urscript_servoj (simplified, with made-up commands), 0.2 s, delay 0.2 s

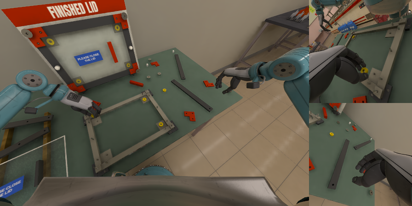R joints 36 56 -13 118 59 -82 15, 497 -321 138, 0 0 -100, 95 31 0, 22, tips 15 28 125, 24 65 126, 6 65 125. L joints 29 61 -19 109 98 -85 -63, 398 295 67, 1 0 -100, 3 100 0, 16, tips 15 -31 124, 24 -61 125, 6 -62 125. Torso joints 257. Base. Head 0 55. Camera 161 0 500, 57 0 -82, 0 -100 0
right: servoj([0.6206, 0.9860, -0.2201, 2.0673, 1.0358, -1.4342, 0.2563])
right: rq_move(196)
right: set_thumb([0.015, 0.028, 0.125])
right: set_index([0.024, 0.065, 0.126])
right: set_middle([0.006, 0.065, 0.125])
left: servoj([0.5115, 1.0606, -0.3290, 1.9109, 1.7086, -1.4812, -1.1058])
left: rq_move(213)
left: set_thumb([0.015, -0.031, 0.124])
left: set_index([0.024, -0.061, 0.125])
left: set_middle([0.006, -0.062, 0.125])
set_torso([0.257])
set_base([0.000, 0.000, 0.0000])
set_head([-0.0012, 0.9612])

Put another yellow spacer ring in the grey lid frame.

right: rq_move(195)
left: servoj([0.4852, 1.0220, -0.3788, 1.8509, 1.6700, -1.4907, -1.2507])
left: rq_move(254)
left: set_thumb([0.015, -0.035, 0.123])
left: set_index([0.024, -0.060, 0.125])
left: set_middle([0.006, -0.059, 0.124])
set_head([0.0013, 0.9605])
